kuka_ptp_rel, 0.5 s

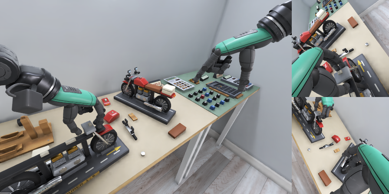R joints 130 80 -81 105 119 -86 -22, 467 -300 291, 0 1 -100, 58 82 1, 69, tips 15 -10 123, 15 105 124, 6 44 75, -10 40 66, -21 39 59. L joints 116 51 -88 114 97 -59 3, 501 53 154, 0 1 -100, -48 87 0, 36, tips 15 -22 124, 24 -72 126, 6 -72 125, -10 -41 62, -22 -39 56. Torso joints 135. Base. Camera 215 -24 429, 81 -24 -54, -24 -97 7

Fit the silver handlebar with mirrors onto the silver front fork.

R: PTP_REL {A1 -2.76, A2 0.17, A3 -2.01, A4 11.06, A5 -14.76, A6 10.58, A7 25.36}
R: GRIP(31.0)
R: SET_thumb({thumb_x 0.2, thumb_y 22.8, thumb_z 0.0})
R: SET_index({index_x 0.3, index_y -22.3, index_z 0.8})
L: PTP_REL {A1 0.25, A2 10.99, A3 4.75, A4 2.48, A5 6.27, A6 -5.73, A7 -7.24}
L: SET_ring({ring_x 0.1, ring_y -0.1, ring_z 2.6})
L: SET_little({little_x 0.0, little_y -0.2, little_z 1.9})
